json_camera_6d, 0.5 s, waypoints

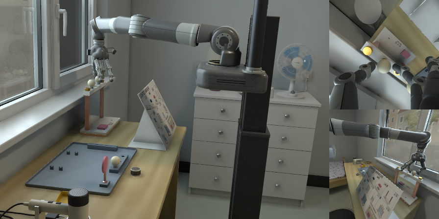R -365 -181 2159, -5 97 25, 50 25 -83, 45, tips 0 -36 176, 30 112 166, 0 33 178, -30 112 166. Base. Camera 653, 5 -97 -25
{"arm": {"position": [-0.365, -0.181, 2.159], "rotation": [0.867, -0.081, 0.492, 0.496, 0.247, -0.832], "gripper": 0.045, "thumb": [0.000, -0.036, 0.176], "index": [0.030, 0.112, 0.166], "middle": [0.000, 0.033, 0.178], "ring": [-0.030, 0.112, 0.166]}, "base": [0.000, 0.000, 0.000]}

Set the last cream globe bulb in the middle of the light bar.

{"arm": {"position": [-0.364, -0.219, 2.142], "rotation": [0.855, -0.075, 0.514, 0.515, 0.252, -0.819], "gripper": 0.047, "thumb": [0.000, -0.037, 0.176], "index": [0.030, 0.124, 0.158], "middle": [0.000, 0.034, 0.178], "ring": [-0.030, 0.124, 0.158]}, "base": [0.000, 0.000, 0.000]}
